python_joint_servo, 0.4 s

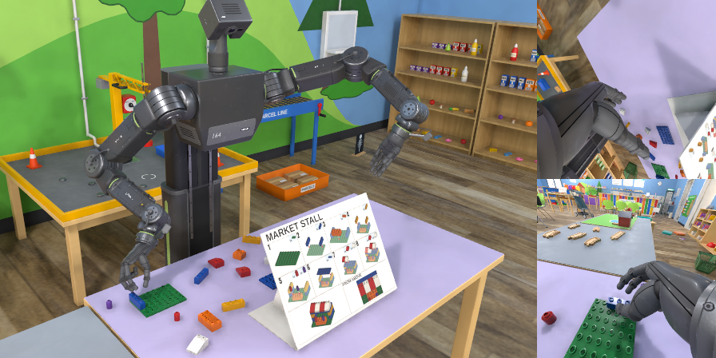R joints -47 24 9 124 -30 -66 134, 261 -435 61, 57 -12 -81, -15 -99 5, 21, tips 11 23 104, 26 54 104, 6 59 105, -8 34 51, -17 30 50. L joints 122 50 -146 79 141 -81 120, 496 310 301, 2 -80 -60, 53 -50 69, 81, tips 13 10 103, 18 -89 104, 3 -90 105, -11 -90 102, -24 -88 86. Torso joints 773. Base. Camera 1355 -1003 865, -67 64 -37, 68 73 3
right.servo_j([-0.815, 0.411, 0.152, 2.164, -0.524, -1.151, 2.342])
right.gripper.move(0.021)
right.move_thumb(0.011, 0.023, 0.104)
right.move_index(0.026, 0.054, 0.104)
right.move_middle(0.006, 0.059, 0.105)
right.move_ring(-0.008, 0.034, 0.051)
right.move_little(-0.017, 0.030, 0.050)
left.servo_j([2.130, 0.875, -2.544, 1.382, 2.465, -1.410, 2.096])
left.gripper.move(0.081)
left.move_thumb(0.013, 0.010, 0.103)
left.move_index(0.018, -0.089, 0.104)
left.move_middle(0.003, -0.090, 0.105)
left.move_ring(-0.011, -0.090, 0.102)
left.move_little(-0.024, -0.088, 0.086)
torso.move(0.773)
base.move(0.000, 0.000, 0.000)

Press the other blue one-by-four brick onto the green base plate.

right.servo_j([-0.970, 0.554, 0.155, 2.249, -0.456, -0.965, 2.239])
right.gripper.move(0.030)
right.move_thumb(0.012, 0.018, 0.104)
right.move_index(0.020, 0.060, 0.105)
right.move_middle(0.005, 0.060, 0.105)
right.move_ring(-0.008, 0.034, 0.053)
right.move_little(-0.017, 0.032, 0.049)
left.servo_j([2.129, 0.874, -2.543, 1.381, 2.466, -1.410, 2.096])
left.move_middle(0.003, -0.089, 0.105)
